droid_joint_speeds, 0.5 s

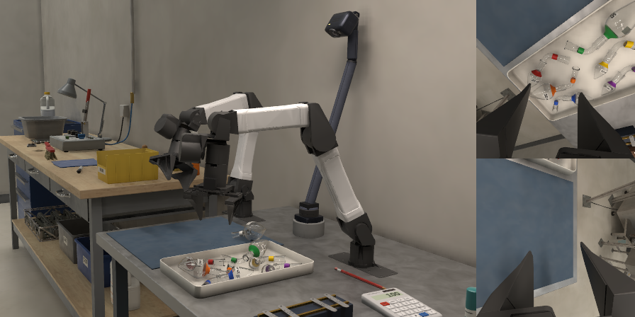R joints 6 -12 116 44 69 84, 378 -166 1025, 46 40 -79, 81 18 56, 75. L joints 20 25 70 79 92 65, 414 134 985, 11 -1 -99, -71 70 -8, 75. Camera 1057 1299 1331, -51 -85 -14, -85 52 1

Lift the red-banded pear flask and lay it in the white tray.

[0.00, 0.00, 0.00, 0.00, 0.00, 0.00, 0.00, -0.07, -0.23, 0.23, 0.03, -0.18, 0.39, 0.00]
